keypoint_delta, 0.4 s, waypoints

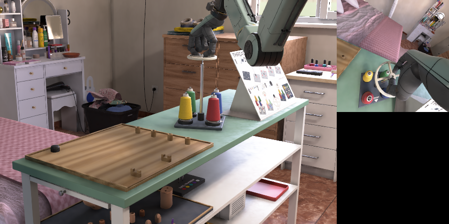R 130 207 1647, 4 99 -15, -68 14 72, 8, tips 23 37 128, 24 74 131, 8 54 78, -13 51 69. Base. Camera 464, 0 25 97, 100 -1 0

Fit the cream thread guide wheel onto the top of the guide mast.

R500506502499499498505499491t500501499i500496498m500500500r500500500 B500500500
